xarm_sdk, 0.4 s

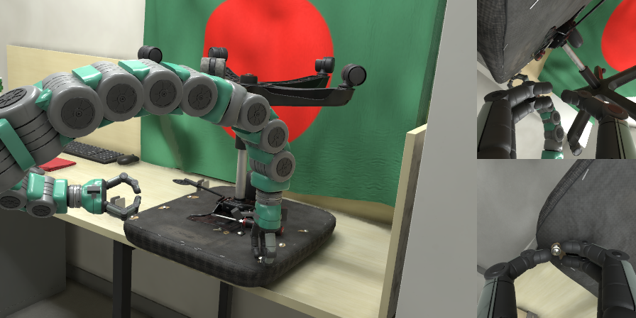R 655 -590 67, 0 0 -100, 82 57 0, 12, tips 0 -15 129, 12 14 131, -12 14 130. L 680 -235 152, 58 -82 1, 58 42 70, 11, tips 0 15 130, 12 -13 131, -12 -14 131. Camera -406 -931 591, 90 36 -25, 39 -92 7
right.set_servo_cartesian([655.3, -590.1, 67.4, -179.9, 0.0, 125.0])
right.set_gripper_position(83)
right.move_thumb(0.0, -15.4, 129.3)
right.move_index(11.5, 14.1, 130.7)
right.move_middle(-11.5, 13.9, 130.3)
left.set_servo_cartesian([680.5, -235.3, 152.3, 89.5, 45.7, 34.9])
left.set_gripper_position(74)
left.move_thumb(0.0, 14.7, 129.7)
left.move_index(11.5, -13.3, 130.5)
left.move_middle(-11.5, -13.5, 131.0)

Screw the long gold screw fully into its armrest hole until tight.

right.set_servo_cartesian([656.8, -584.9, 67.6, -180.0, 0.0, 182.5])
right.set_gripper_position(77)
right.move_thumb(0.0, -14.8, 128.6)
right.move_index(11.5, 13.0, 130.8)
right.move_middle(-11.5, 13.5, 129.8)
left.set_servo_cartesian([680.5, -235.2, 152.3, 89.5, 45.7, 34.9])
left.set_gripper_position(73)
left.move_thumb(0.0, 14.8, 129.7)
left.move_index(11.5, -13.6, 130.7)
left.move_middle(-11.5, -13.6, 130.9)
